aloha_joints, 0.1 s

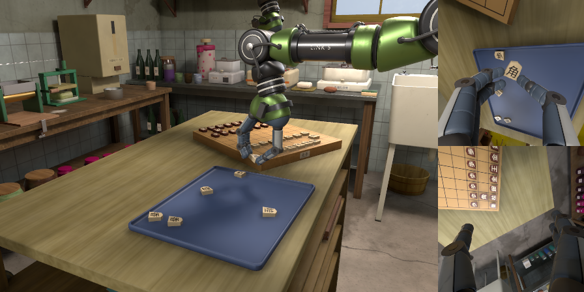R joints -1 56 31 5 -110 7, 745 -199 250, 26 0 -96, 96 -11 26, 126, tips 0 -75 146, 12 74 147, -12 74 147. L joints 3 3 86 -5 -110 -4, 485 256 75, 31 5 -95, -95 4 -31, 18, tips 0 18 145, 12 -19 146, -12 -16 146. Torso joints 805. Base. Camera 81 911 349, 58 -75 -31, -79 -61 -1
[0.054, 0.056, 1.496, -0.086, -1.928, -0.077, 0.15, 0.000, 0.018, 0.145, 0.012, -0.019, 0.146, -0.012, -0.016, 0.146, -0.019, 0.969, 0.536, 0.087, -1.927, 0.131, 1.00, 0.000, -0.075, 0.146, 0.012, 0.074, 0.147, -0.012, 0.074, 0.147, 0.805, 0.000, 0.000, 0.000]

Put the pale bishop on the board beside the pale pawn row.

[0.042, 0.102, 1.438, 0.274, -1.892, 0.400, 0.03, 0.000, 0.016, 0.144, 0.012, -0.015, 0.145, -0.012, -0.016, 0.146, -0.019, 0.970, 0.536, 0.087, -1.927, 0.130, 1.00, 0.000, -0.075, 0.146, 0.012, 0.074, 0.147, -0.012, 0.074, 0.147, 0.805, 0.000, 0.000, 0.000]
